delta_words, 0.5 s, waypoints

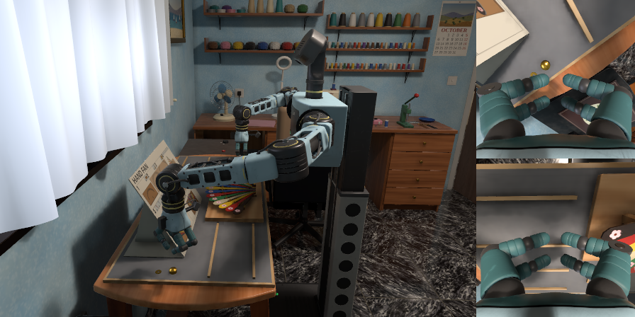R 21 549 1630, 0 100 0, -3 0 -100, 13, tips 19 -15 109, 19 14 109, -19 15 109, -19 -15 109. L -170 566 839, 0 100 0, 75 0 -67, 16, tips 19 16 109, 19 -16 109, -19 -16 109, -19 16 109. Base. Camera 662, 0 32 95, 100 -1 0

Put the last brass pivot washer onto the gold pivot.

R left 1 open 1t500500500i500500500m500500500r500501500 L left 73 down 72 away 2 tipaway 0 open 1t500499500i500500500m500500500r500500500 B500500500
